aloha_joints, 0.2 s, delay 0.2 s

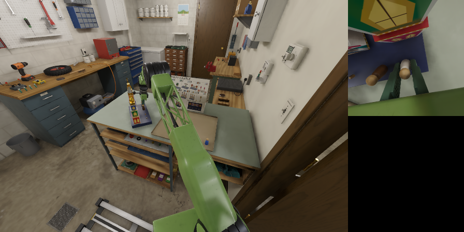R joints -10 58 63 12 59 -93, 1069 215 34, -2 18 -98, 99 11 0, 23. Torso joints 637. Base. Head -14 38. Camera 24 173 691, 77 -20 -61, -25 -97 0
[-0.168, 1.008, 1.098, 0.212, 1.032, -1.627, 0.22, 0.637, 0.000, 0.000, 0.000, -0.250, 0.661]

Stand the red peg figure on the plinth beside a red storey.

[-0.168, 1.006, 1.098, 0.211, 1.034, -1.627, 0.35, 0.637, 0.000, 0.000, 0.000, -0.252, 0.660]
